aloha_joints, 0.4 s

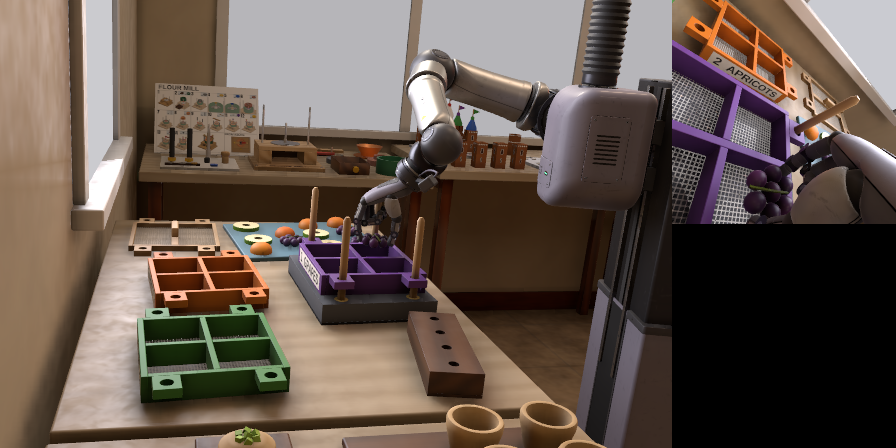R joints 107 1 69 103 -111 -84 120, 434 122 90, -1 -1 -100, 97 -26 0, 27, tips 13 13 105, 13 67 106, 5 37 56, -8 35 50. Torso joints 791. Base. Camera 475 1317 420, 3 -97 -25, -100 -4 7
[1.864, 0.015, 1.210, 1.800, -1.936, -1.468, 2.100, 0.34, 0.013, 0.013, 0.105, 0.013, 0.067, 0.106, 0.005, 0.037, 0.056, -0.008, 0.035, 0.050, 0.791, 0.000, 0.000, 0.000]

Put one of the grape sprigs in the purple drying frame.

[1.844, 0.009, 1.183, 1.803, -1.967, -1.448, 2.128, 0.15, 0.013, 0.017, 0.104, 0.013, 0.062, 0.105, 0.005, 0.037, 0.056, -0.008, 0.035, 0.050, 0.791, 0.000, 0.000, 0.000]
